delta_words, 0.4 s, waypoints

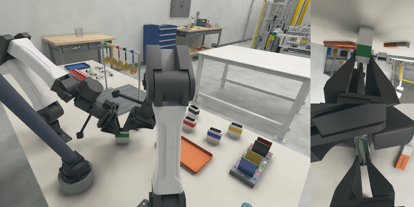R -102 424 568, -42 91 -3, -5 0 100, 14. L -135 448 569, 80 60 6, -7 0 100, 24. Camera 498, 2 48 88, 100 -4 0

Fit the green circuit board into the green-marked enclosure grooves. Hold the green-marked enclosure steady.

R right 13 up 17 away 2 tipaway 0 open 8 L right 0 tipaway 0 close 10
